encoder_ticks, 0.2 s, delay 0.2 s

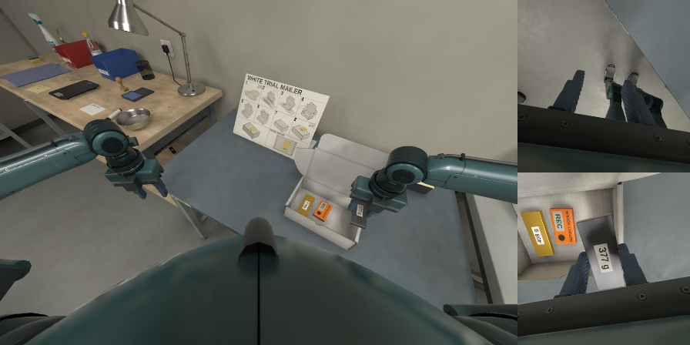R joints 81 73 -103 125 71 -74 80, 352 -302 136, 5 -3 -100, -41 -91 1, 40. L joints 57 68 -66 115 76 -89 51, 391 315 165, 0 1 -100, 10 -99 -1, 52. Torso joints 477. Base. Head 0 50. Camera 107 0 601, 64 0 -77, 0 -100 0
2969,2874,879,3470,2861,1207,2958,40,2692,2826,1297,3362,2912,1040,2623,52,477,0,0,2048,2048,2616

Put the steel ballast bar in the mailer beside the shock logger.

2940,2810,880,3424,2838,1218,3078,0,2691,2827,1297,3361,2912,1041,2622,52,477,0,0,2048,2048,2616
